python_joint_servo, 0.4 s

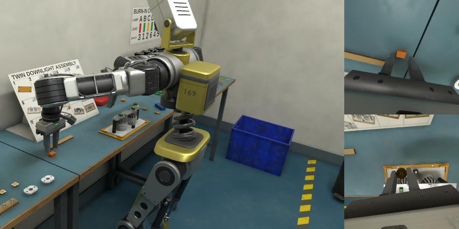R joints 70 35 -83 122 -119 92 77, 374 -84 123, 21 3 -98, 15 -99 0, 25. L joints 84 59 -111 106 -101 66 -128, 401 278 42, 0 0 -100, -3 100 0, 34. Torso joints 440. Base. Camera -421 1150 713, 33 -86 -38, -90 -41 13
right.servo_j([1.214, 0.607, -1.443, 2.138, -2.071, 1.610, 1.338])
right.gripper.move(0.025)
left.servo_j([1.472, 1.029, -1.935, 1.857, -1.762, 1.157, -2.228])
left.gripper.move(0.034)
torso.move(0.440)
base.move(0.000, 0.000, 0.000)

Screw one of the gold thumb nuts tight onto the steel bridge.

right.servo_j([1.193, 0.420, -1.473, 2.233, -2.097, 1.738, 1.588])
right.gripper.move(0.000)
left.servo_j([1.472, 1.028, -1.935, 1.858, -1.763, 1.157, -2.227])
